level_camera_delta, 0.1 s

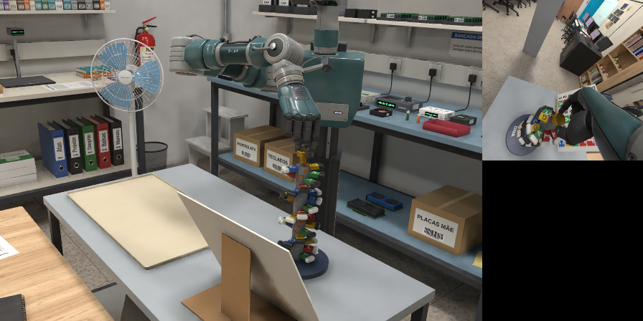R 143 321 1002, 0 100 0, 30 0 -95, 12, tips 11 28 124, 18 66 125, 7 44 69, -10 42 62, -22 41 56. Base. Camera 1457, 1 33 94, 100 -2 0

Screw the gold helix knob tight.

R500500501500500500488t506507498i498494498m500500499r500500499l500500500 B500500500
